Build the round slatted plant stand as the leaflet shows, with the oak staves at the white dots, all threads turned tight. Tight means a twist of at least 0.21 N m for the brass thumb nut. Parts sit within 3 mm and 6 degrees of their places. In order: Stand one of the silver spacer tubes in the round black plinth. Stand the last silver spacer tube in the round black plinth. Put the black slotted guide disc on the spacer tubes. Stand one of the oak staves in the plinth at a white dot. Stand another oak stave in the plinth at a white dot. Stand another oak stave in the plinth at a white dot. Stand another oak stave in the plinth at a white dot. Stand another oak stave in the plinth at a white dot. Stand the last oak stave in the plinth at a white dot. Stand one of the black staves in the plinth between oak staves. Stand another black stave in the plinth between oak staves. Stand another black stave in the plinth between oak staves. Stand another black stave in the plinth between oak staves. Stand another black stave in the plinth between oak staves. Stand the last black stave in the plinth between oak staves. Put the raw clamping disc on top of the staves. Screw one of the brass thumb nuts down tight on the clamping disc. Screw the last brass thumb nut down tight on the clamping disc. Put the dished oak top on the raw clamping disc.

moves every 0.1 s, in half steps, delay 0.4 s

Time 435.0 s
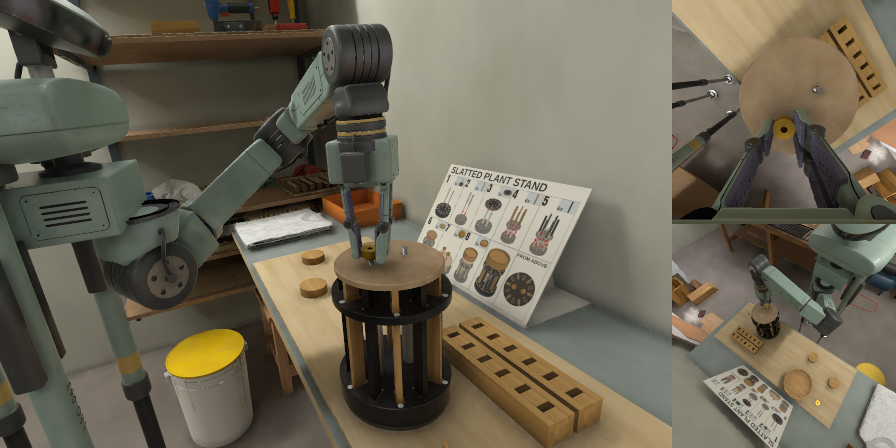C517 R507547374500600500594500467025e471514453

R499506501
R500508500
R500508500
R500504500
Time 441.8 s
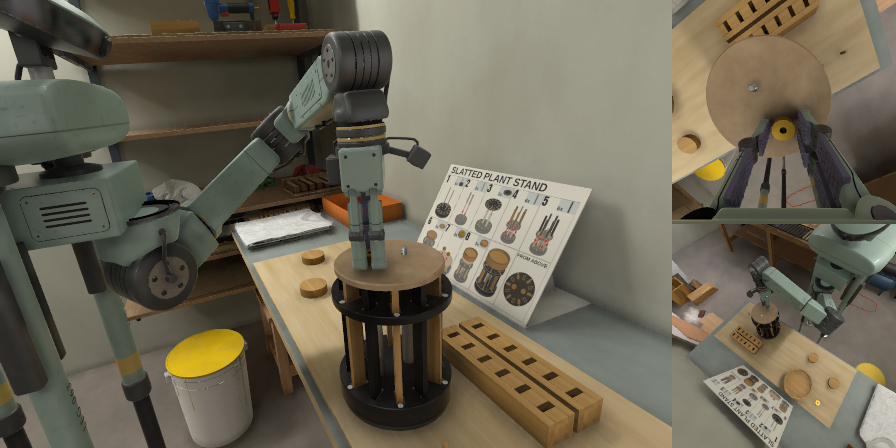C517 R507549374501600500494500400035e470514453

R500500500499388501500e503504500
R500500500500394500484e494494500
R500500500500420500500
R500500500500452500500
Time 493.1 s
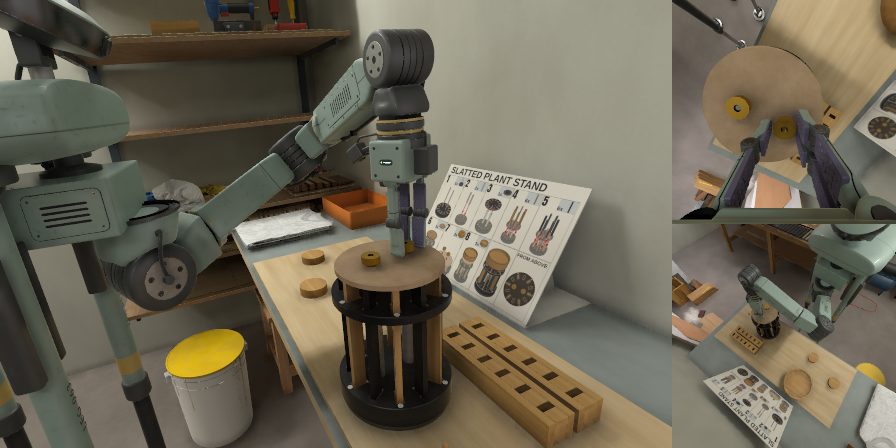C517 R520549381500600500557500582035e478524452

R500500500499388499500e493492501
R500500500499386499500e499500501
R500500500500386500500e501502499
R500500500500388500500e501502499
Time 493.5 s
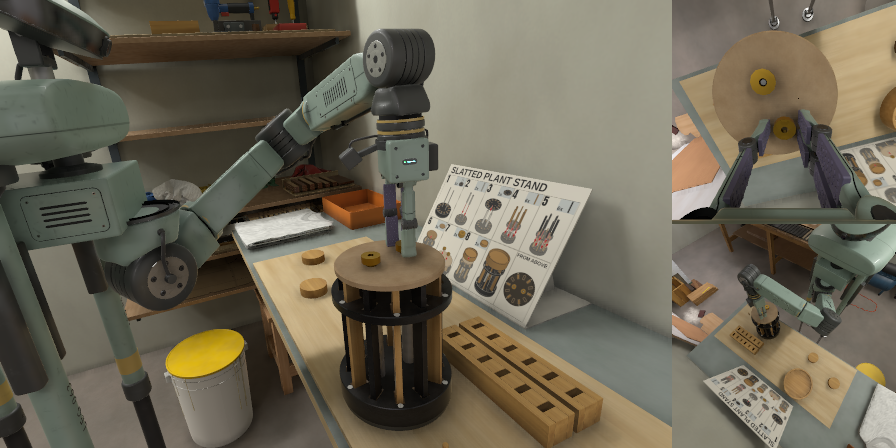C517 R520549381500600501482499598035e472515452

R500500500500388500500e500500500
R500500500500388500500e500500500
R500500500500388500500e501502501
R500500500500388500500e496494501
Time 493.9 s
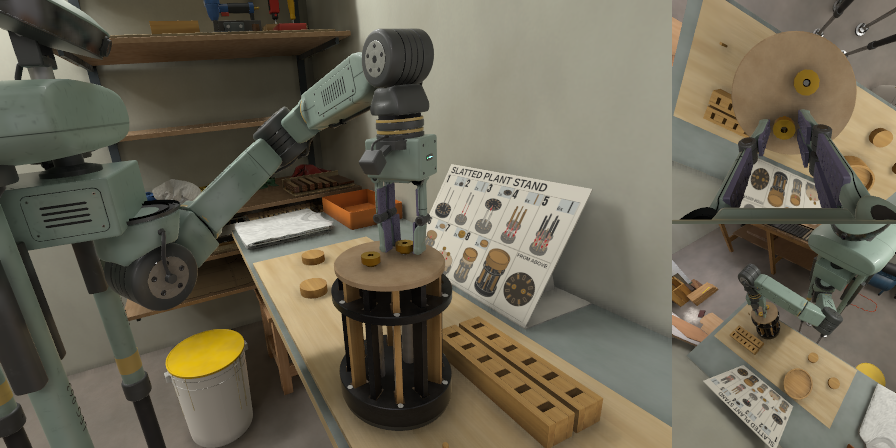C517 R520549381500600500416500555035e471514452

R500500500500384500500e497496500
R500500500500388500500e501504501
R500500500500386500500e499500501
R500500500501386499500e499498501
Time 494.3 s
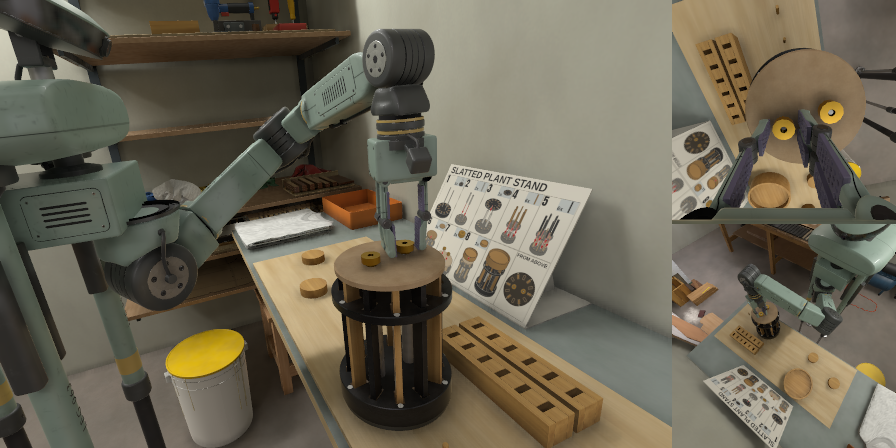C517 R520549381500600500403500477035e471514452

R500500500501386499500e501504501
R500500500500390500500e503506500
R500500500500386500500e501504501
R500500500500388500500e500500500
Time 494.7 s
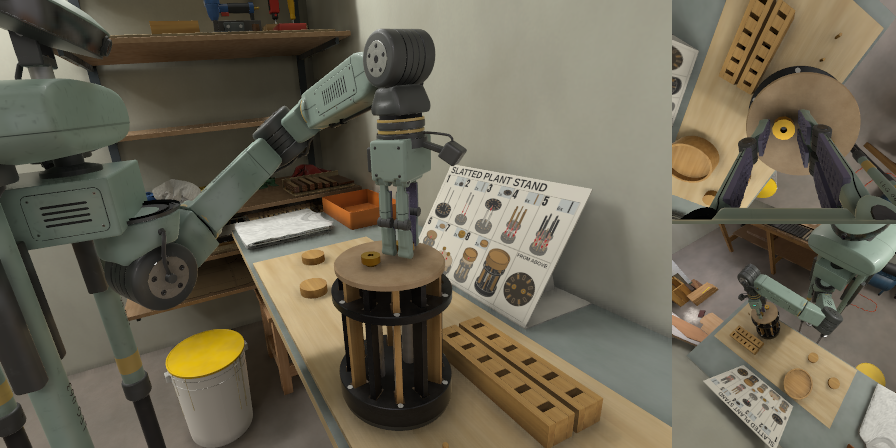C517 R520549381500600500450500413035e471514452

R500500500499386499500e494492500
R500500500500386500500e497496500
R500500500500386500500e503504500
R500500500500386500500e499498499
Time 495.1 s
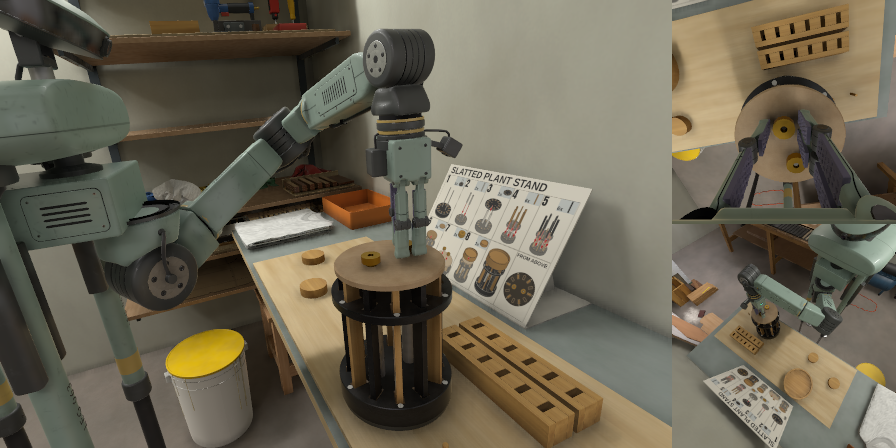C517 R520549381500600501529501404035e471514452

R500500500500392500484e490488498
R500498500500418500500e490484498
R500500500500452500500
R500500500500498500500
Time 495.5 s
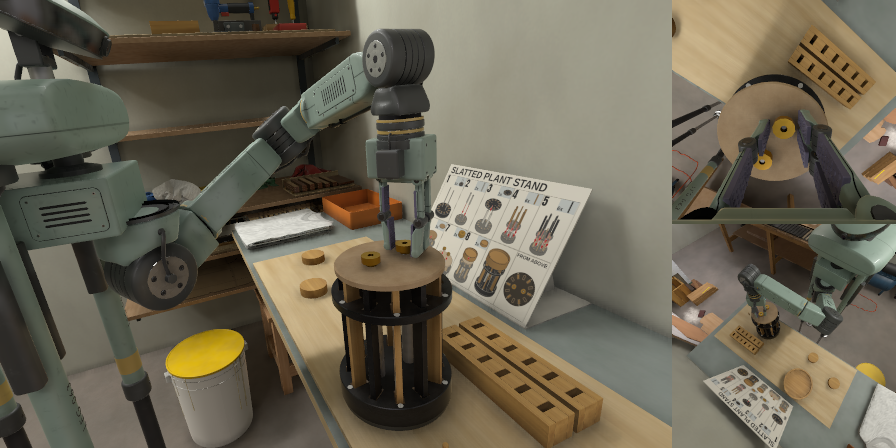C517 R520549381500600500589500455035e471514452

R500500500500538500500
R500500500500576500500
R500502500500602500500e534550504
R500502500500612500490
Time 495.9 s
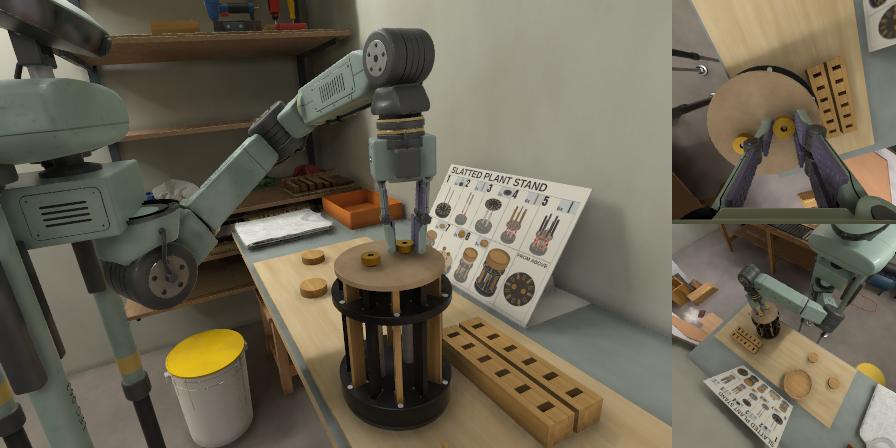C517 R520549381500600500600500502027e469511452

R500502500500614500500e524536500
R500502500500614500500e513520499
R500502500500616500500e503504500
R500502500500614500500e503504500
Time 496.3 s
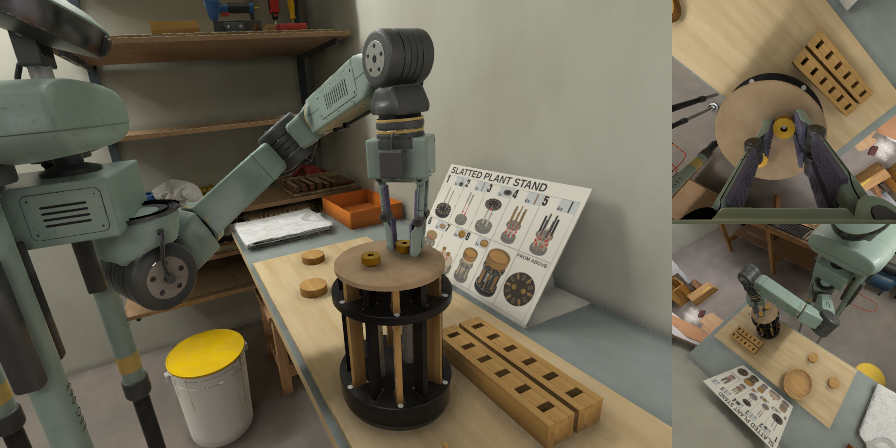C517 R520549381500600500585500447025e473517452

R500502500500612500500e501502499
R500502500501616501500e501500499
R501502499500614500500e504504499
R501502499500614500500e501500499
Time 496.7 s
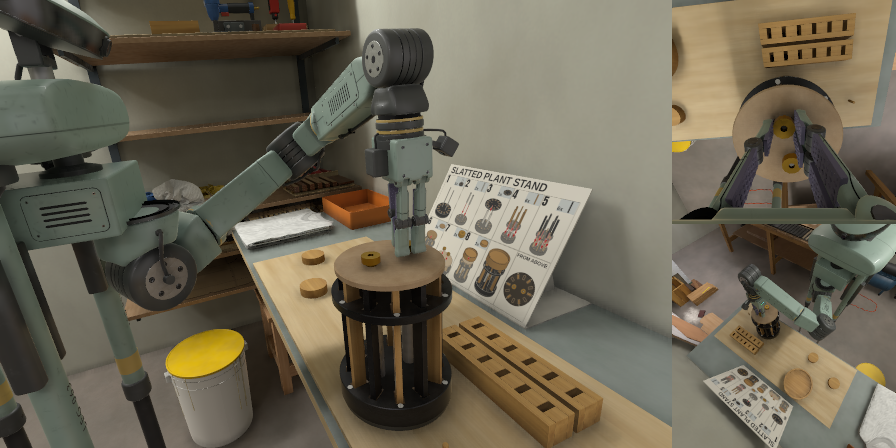C517 R520549381500600500520500402025e476522452

R501502499501614501500e496492498
R501502499500614500500e499496499
R501502499500616500500e499496499
R500502497500614500500e501500499
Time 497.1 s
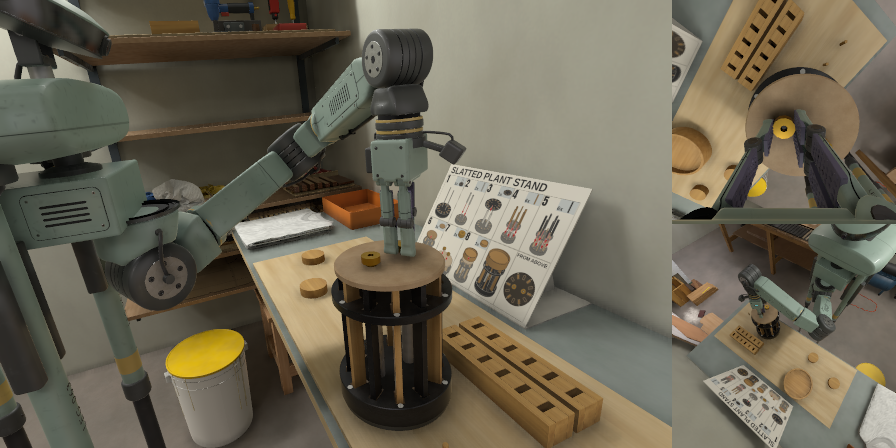C517 R520549381500600500441500419025e477523453

R500502497500612500500e501500499
R499502499500612500500e501502499
R499502499500614500500e504506499
R499502499500614500500e501500499
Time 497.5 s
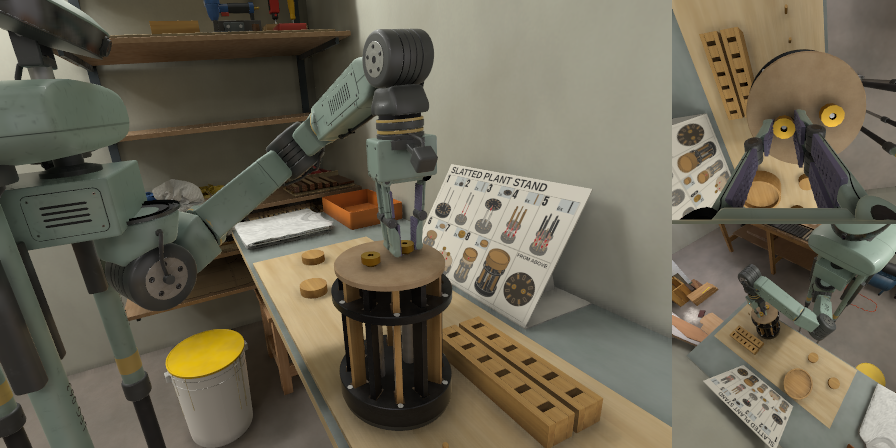C517 R520549382500600500401500488025e476522452

R499502499500616500500e497492500
R499502499500616500500e500498500
R499502499501616501500e499498499
R499502499501614501500e501502499
